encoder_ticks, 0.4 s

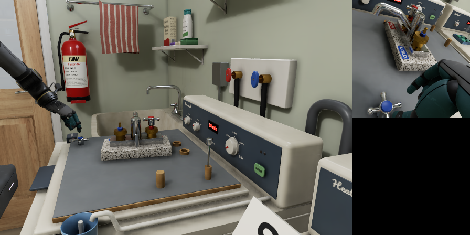R joints -64 14 0 115 -48 62 150, 340 290 80, 26 21 -94, 63 -78 0, 20, tips 13 17 104, 13 62 105, 5 36 62. Torso joints 579. Base. Camera 414 -615 335, 31 92 -25, 95 -32 0
1321,2209,2052,3357,1500,2757,3756,20,13,17,104,13,62,105,5,36,62,579,0,0,2048

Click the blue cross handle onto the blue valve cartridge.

1324,2285,2044,3333,1476,2715,3794,20,13,17,104,13,62,105,5,36,62,579,0,0,2048
